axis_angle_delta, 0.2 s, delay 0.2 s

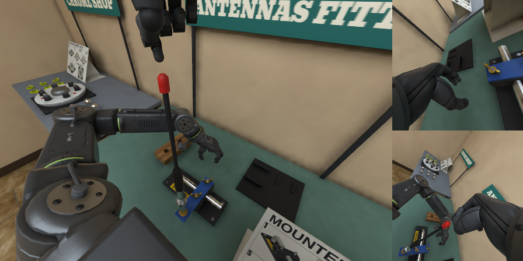R 237 197 553, 8 13 -99, 49 86 16, 0, tips 25 45 71, 14 46 106, 5 37 66, -9 34 64, -21 33 61. L 441 241 116, 0 0 -100, -50 87 0, 40, tips 12 -13 104, 20 -65 105, 5 -66 105, -8 -34 55, -18 -33 50. Base. Head 38 42. Camera 119 54 602, 58 46 -67, 62 -79 0

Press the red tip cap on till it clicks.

right position: 0.1 0.0 -0.4; thumb: -0.7 -0.7 -0.2; index: 0.0 -0.6 -0.1; middle: 0.0 -0.1 -0.3; ring: 0.0 0.0 -0.8; little: 0.2 0.0 -1.0
left position: 0.0 0.0 0.0; rotation: 0.96 0.27 -0.01 0.1; thumb: 0.0 0.0 0.0; index: 0.0 0.0 0.0; middle: 0.0 0.0 0.0; ring: 0.0 -0.1 -0.1; little: 0.0 0.0 0.0
base: 0.0 0.0 0.0
